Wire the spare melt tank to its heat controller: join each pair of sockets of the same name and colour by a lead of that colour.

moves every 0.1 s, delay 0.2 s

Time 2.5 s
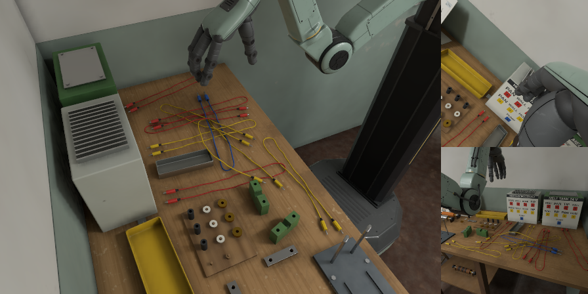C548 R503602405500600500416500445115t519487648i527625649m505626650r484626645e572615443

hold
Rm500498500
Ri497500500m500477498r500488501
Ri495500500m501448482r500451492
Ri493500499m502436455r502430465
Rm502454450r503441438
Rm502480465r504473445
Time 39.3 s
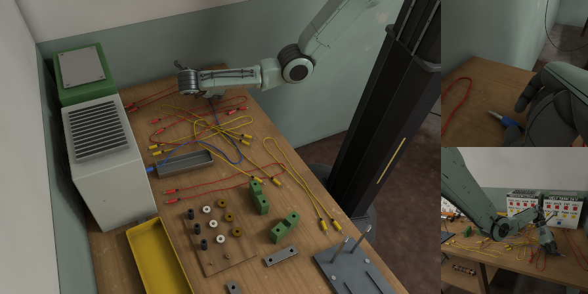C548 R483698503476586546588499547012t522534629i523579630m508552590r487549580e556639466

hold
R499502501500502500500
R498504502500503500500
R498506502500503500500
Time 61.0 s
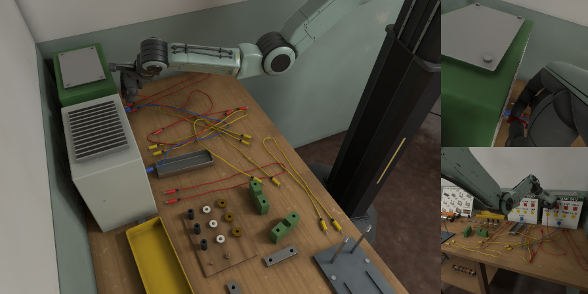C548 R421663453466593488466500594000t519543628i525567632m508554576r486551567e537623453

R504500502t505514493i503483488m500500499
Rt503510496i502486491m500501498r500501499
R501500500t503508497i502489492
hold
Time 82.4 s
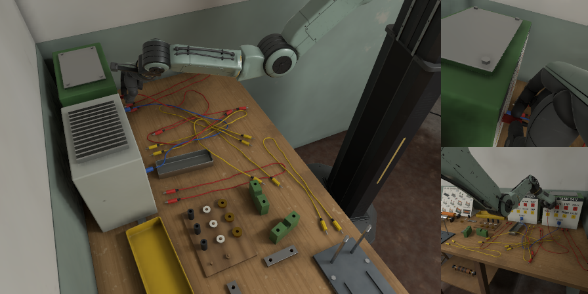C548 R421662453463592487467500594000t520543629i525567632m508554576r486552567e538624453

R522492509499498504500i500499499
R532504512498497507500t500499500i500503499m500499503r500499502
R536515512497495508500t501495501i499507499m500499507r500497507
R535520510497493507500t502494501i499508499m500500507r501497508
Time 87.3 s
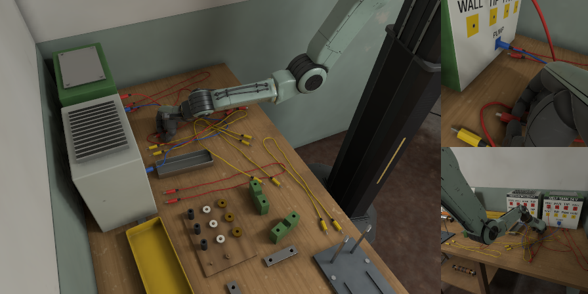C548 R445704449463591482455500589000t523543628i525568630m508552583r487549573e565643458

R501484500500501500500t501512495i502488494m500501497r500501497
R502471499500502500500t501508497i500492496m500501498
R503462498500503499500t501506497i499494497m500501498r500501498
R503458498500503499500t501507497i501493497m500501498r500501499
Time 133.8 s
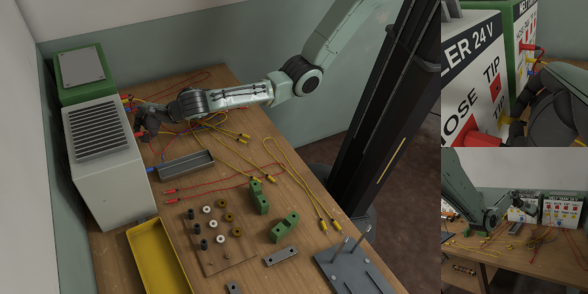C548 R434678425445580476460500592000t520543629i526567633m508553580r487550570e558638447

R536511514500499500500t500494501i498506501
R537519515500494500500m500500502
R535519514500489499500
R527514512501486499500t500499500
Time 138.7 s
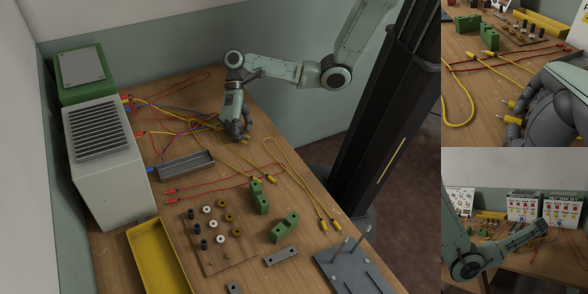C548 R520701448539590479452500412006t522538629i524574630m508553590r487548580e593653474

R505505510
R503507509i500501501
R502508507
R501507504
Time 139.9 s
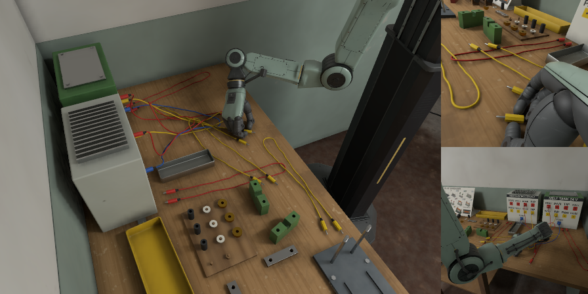C548 R522703453538590479452500412005t523539628i524574630m508553590r487548580e594653474

Rt499502501i500495500
Rt499499500i500499499
Rt500503499i501497498m500500497r500500498
Rt500506497i501494496m500499496r500500496
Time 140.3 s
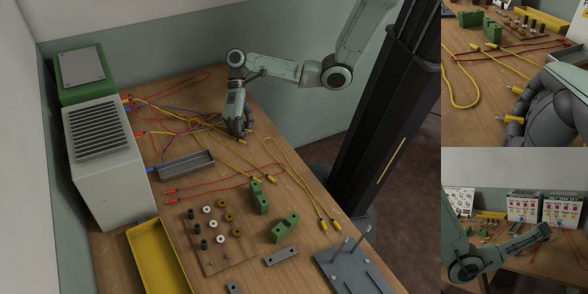C548 R522703453538590479452500412000t523542628i524569631m508553590r487548580e594653474

Rt500507497
Rt500508497i501493497m500500496r500500496
Ri501494498m500500496r500500497
Rm500500496r500500497
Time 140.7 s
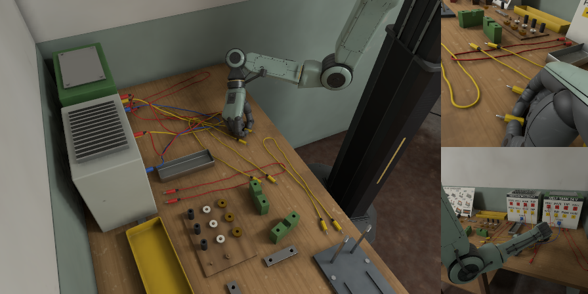C548 R523704453538590479452500412000t523542627i525567629m508552586r487548576e594653474

Ri501493497m500500496r500501497
R500501499t501510495i502491496m500500496r500501497
R499495499500502500500t501516492i503486493r500501497
R497488500500504500500t501518491i503485492m500501497r500501497
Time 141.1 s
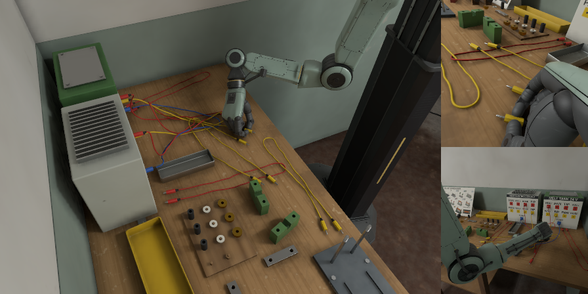C548 R522704453538590479452500412000t523542628i525567630m508552581r487549572e594653474

R494481501500509500500t501515493i503487494
R492478501500514500500t500510495i502491495m500501497r500501498
R491476501500517500500t500508496i500492496m500501498r500501498
R490476501500518500500t502509496i497491495r500502499
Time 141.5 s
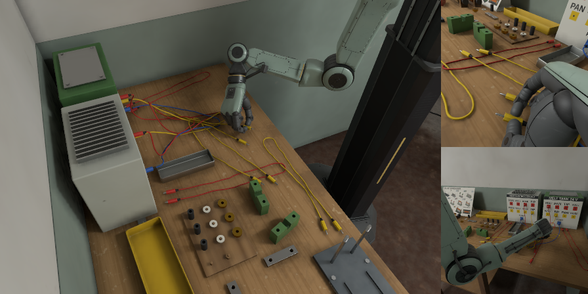C548 R520697453536590475443500418000t523544628i529567631m508553577r487550568e596653474

R489476501500517500500t502511495i500489494
R488477501500517500500t503513493i502488492
R486480502500518501500t503515492i503486491
R483484502500518501500t503516491i503484490
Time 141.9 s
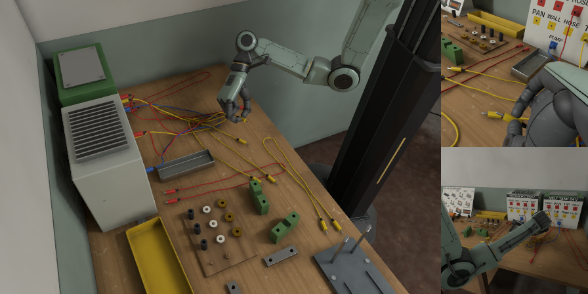C548 R515687453528590467423500436000t522544628i524567631m508554575r487552567e600653473

R480487502500517500500t504518490i503483489
R477490502500517500500
R476493501500518501500
R476494501500518501500t503516491i504485490
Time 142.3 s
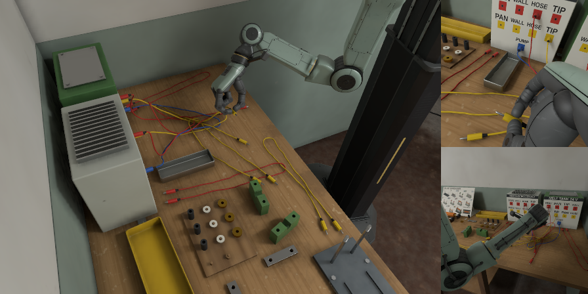C548 R507680454518590461409500459000t522544628i524567631m508554575r487552567e602654472

R476494502500517500500t503518490i504483489
R475494501500517500500
R475494501501518501500
R475493501501518501500
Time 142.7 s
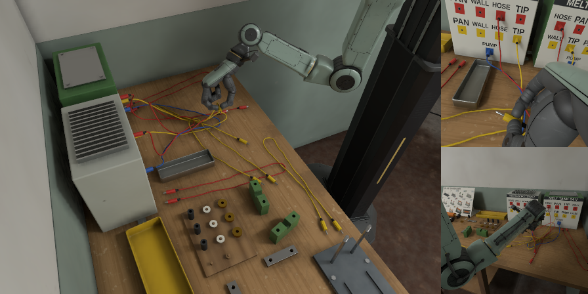C548 R495677455507590457401501485000t523544628i524567631m508554575r487552567e601653472

R475494501500518501500
R475494502500518500500
R475494502501518500500
R474493501501517501500
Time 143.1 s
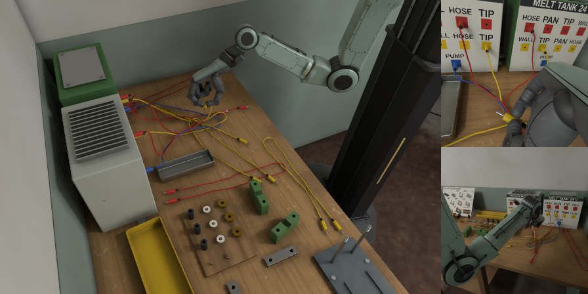C548 R483674455495590457401500513000t522544628i524567631m508554575r487552567e598653472

R475494500501517501500
R475494501500518500500
R475494501500518500500
R475493501501518500500
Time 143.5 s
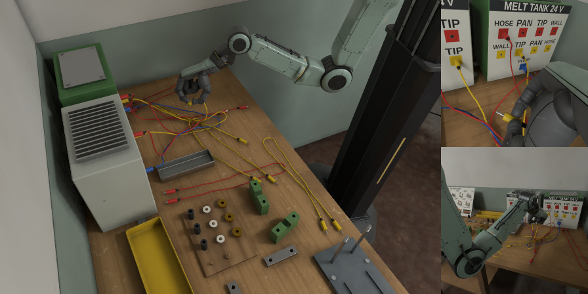C548 R472671456484591461408500539000t522544628i524567631m508554575r487552567e592652471

R475493501501518500500
R475494501501517500500
R475494501500517500500
R475494500500518500500
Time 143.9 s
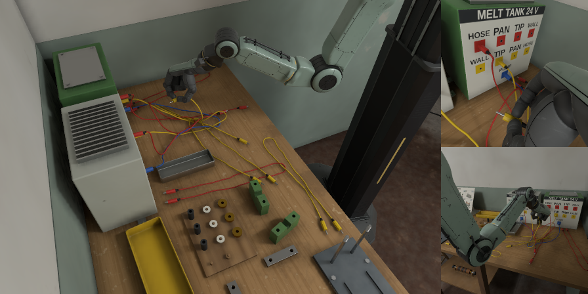C548 R460669457474591467422501563000t522544628i524567631m508554575r487552567e582650468

R473496500501518500500
R471500499501517500500
R469508498501516500500
R467514496500514500500
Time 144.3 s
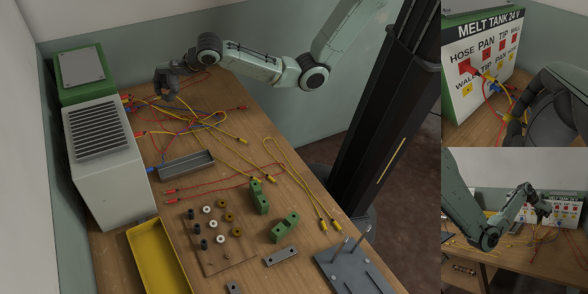C548 R447667457466591476442500581000t522544628i524567631m508554575r487552567e569646464

R467518496500512500500
R470520496501511500500
R476518496501509501500
R483513497500506501500
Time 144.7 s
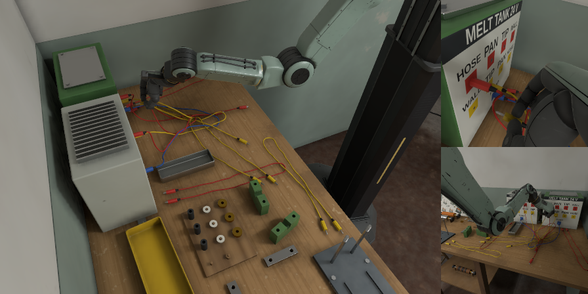C548 R433673456463591483460500592000t522544628i524567631m508554575r487552567e555638459

R490507499
R497502500500501500500
Rt503516491i503484490
Rt503512494i502488493r500500499
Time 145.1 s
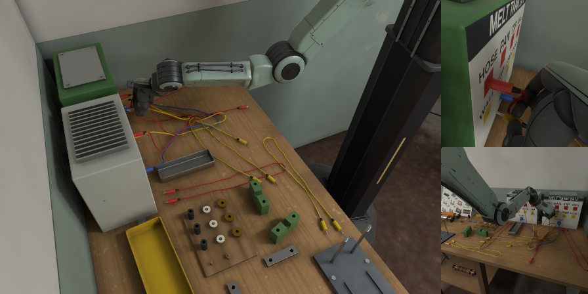C548 R426678455461591487468500595000t522544628i524567631m508554575r487552567e546631456

Rt502508496i501492495m500501499
hold
hold
R500500500m500499501r500500501
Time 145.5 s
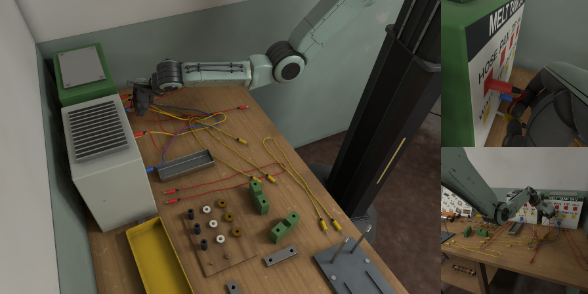C548 R426678455461591487468500595000t523544628i524567631m508555575r487552566e546631455

hold
R500500500499499499500t502507497i501493496
R499500500498497497500
R498500500498496495500t502506497i501494496
R497500501497494492500
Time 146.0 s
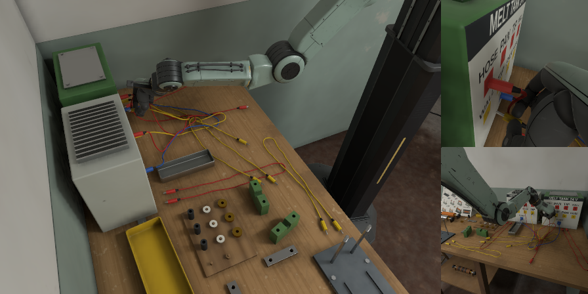C548 R426678455462591486467501594000t523543629i524567631m508554575r487552567e546631456

R497500501495493491500i501494497
R497500500496494492500t502507497
R497500499497495495500t500506497i501493497
R496499498498497497500
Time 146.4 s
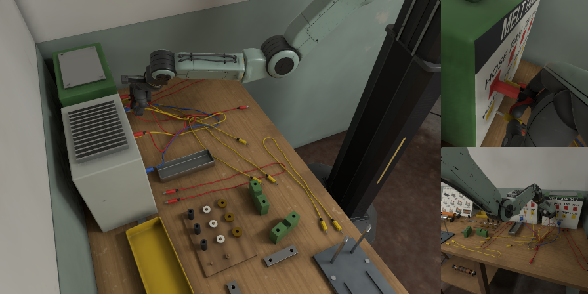C548 R425679455474594478459510591000t523543629i524567631m508554576r487552567e542628457

R495500498
R494500497
R495500497
hold
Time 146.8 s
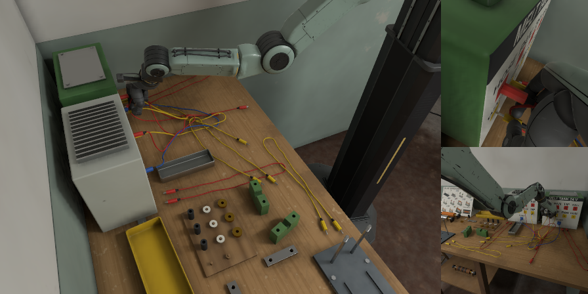C548 R424679454479594475456514589000t522543629i524567631m508554576r487552567e538625458

R499500499t501507497i502492496
Rt501509496i502491495
Rt501510495i502490494
Rt502512494i502488493
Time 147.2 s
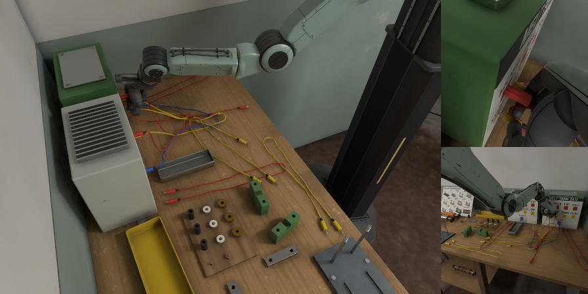C548 R423679453479594475456514589000t522543629i525567631m508554576r487552567e537623458

hold
Rt503518490i504483489m500500501r500499501
Rt504524486i505477484
hold
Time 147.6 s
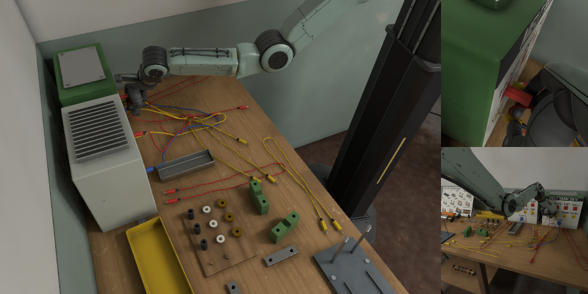C548 R423679453479594475456514589000t522543628i525567631m508554576r487552567e537623458

R499499499r500500499
Rt504525484i506476483m500500499
R497500498
R495500497
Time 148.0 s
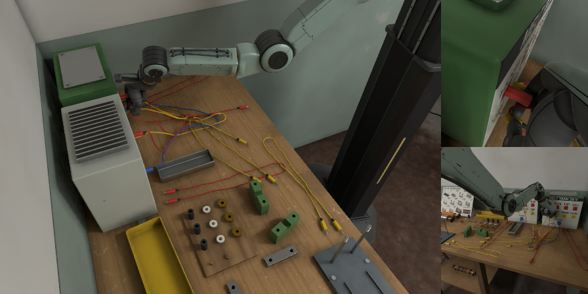C548 R423679453479594475456514589000t522544629i524567631m508554576r487551568e537623458

R494500497
R494499497
R493499496
R492500495
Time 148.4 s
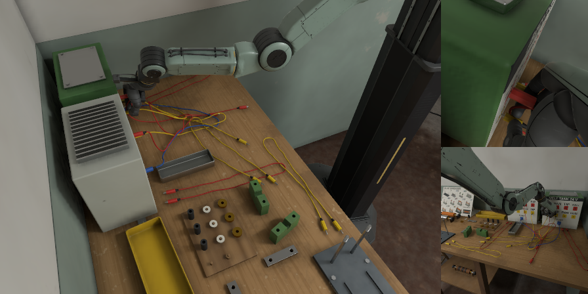C548 R422679453479594475456514589000t522544629i524567631m508554575r487551567e535622457

R491500495
R490499495
R489500494
R488500494
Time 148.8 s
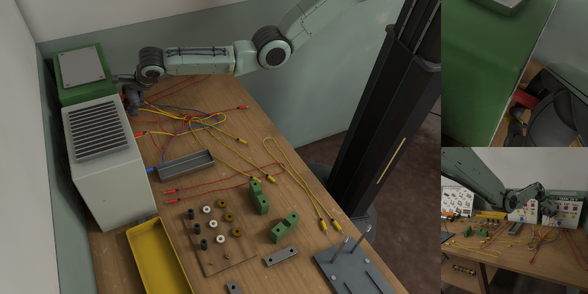C548 R421679452479594475457514589000t521544628i524567631m508554575r487551567e534620457

R488500494
hold
hold
R494500497
R499501499
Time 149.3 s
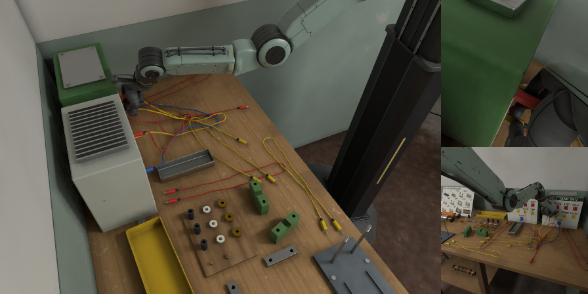C548 R420679452478594475457514589000t520544628i524567631m508554575r487551567e533619457

R501501500
R502501499
hold
hold
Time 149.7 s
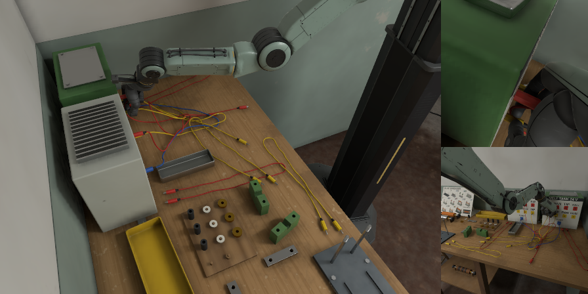C548 R420678452478594475456514589000t520544628i524567631m508554575r487551567e535621457

R502500500t505524485
R503497501t504517490i504483488m500499504r500499503
R507490503t502504497i501497496m500498508r500498506
R513483506t501494500i499508499m500500510r500499509
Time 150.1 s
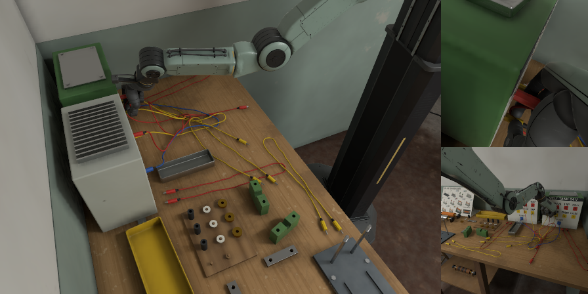C548 R421679452478594475456514589000t521544629i524567631m508554575r487551567e535621457

R522475509t499492500i499509499m500500511r500500508
R529473511r500499506
R533477513m500500503r500499504
R534479515t500499500m500500501r500499502
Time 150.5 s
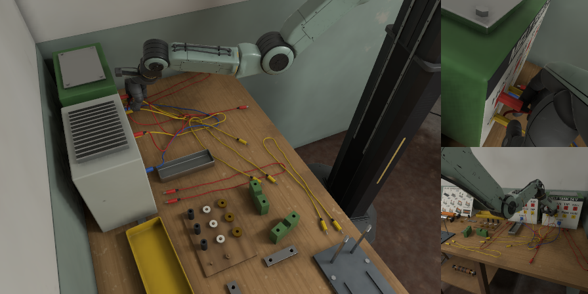C548 R426672454479594475456514589004t523540628i524573630m508553586r487550576e539626458

R538484515501501500500
R544489516i500499500
R549496515501501500500t500504500i500496500
R549506513501502501500t500505500i501495500
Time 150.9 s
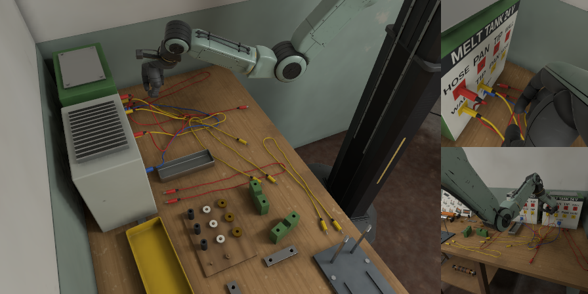C548 R441663460477594475456513589009t522536629i523577631m508553590r487549580e551636462

R548514512502503501500t500504500i501495500
R547517511502503501500i501495500
R547518511502503502500i500495500
R548518511502503502500t500502500i500495500
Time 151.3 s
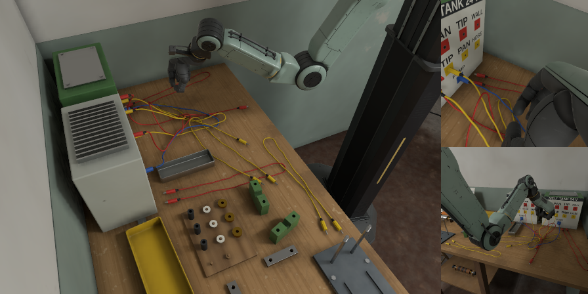C548 R462664466475594478459510591003t522541629i524572631m508553590r487549580e570646465

R546520510502503502500t500503500i501495500
R544525510502503502500t500504500i501495500
R540530509502503502500t500504500
R536533508502503502500t500504500
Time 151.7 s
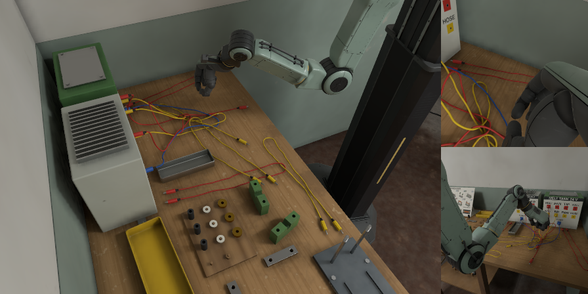C548 R485674472470594482463506593000t522543629i525565631m508553590r487549580e599653469

R532533506502503502500t500504500
R527530506502503502500t500505500
R520524504t501505497i501494497m500500498r500500499
R514517502501501500500t500502498i500497498m500499496r500500496
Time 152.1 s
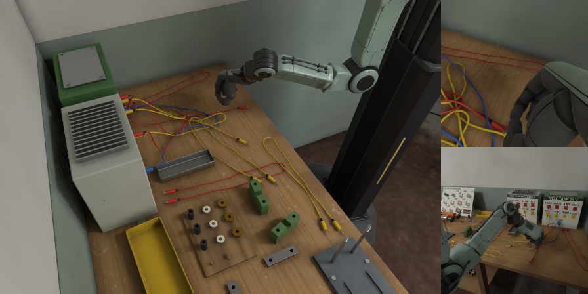C548 R499686475466593486467502594000t522547629i525563631m508553590r487549580e614653472

R508510502i500497498
Rm500500496r500500496
R500500500m500500496r500501497
hold
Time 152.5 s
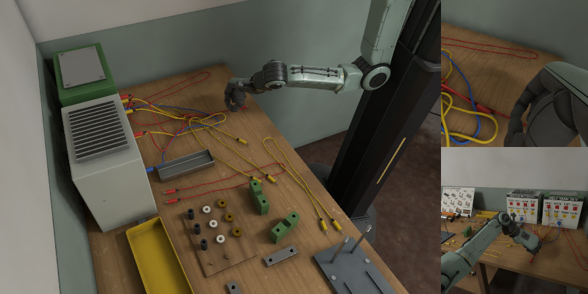C548 R506694476465593488469500595000t522547629i525562631m508552587r487549576e623653474

Rt501502499m500500498
R499503500500500499500
R496510499501501497500t500501499
R495515499502501495500i500499499
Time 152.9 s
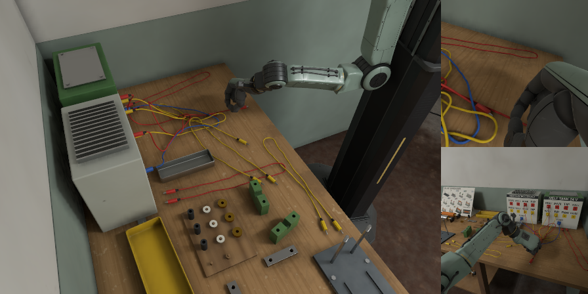C548 R506694476465593488469500595000t522547629i525562631m508552583r487550574e623653474

R495517499502500495500
R496515499501500497500
R498511499
R498507504500500499500
